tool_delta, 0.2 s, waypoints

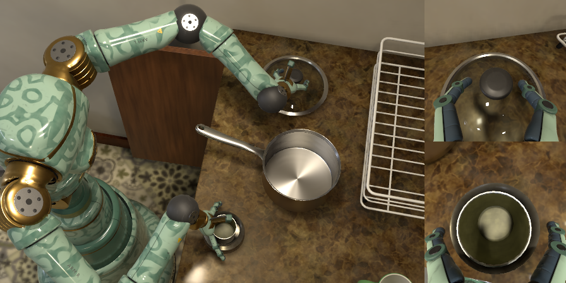R 13 1387 446, 48 88 3, 5 0 -100, 83, tips 0 -64 87, 0 63 87. L 193 1354 837, 39 60 70, 88 0 -48, 58, tips 0 34 97, 0 -34 97. Camera 2308, -1 90 44, 100 1 0

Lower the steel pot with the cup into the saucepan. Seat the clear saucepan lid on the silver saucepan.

R500500501500500501500t500500500i500500500 L500500500500500500501t500501500i500500500
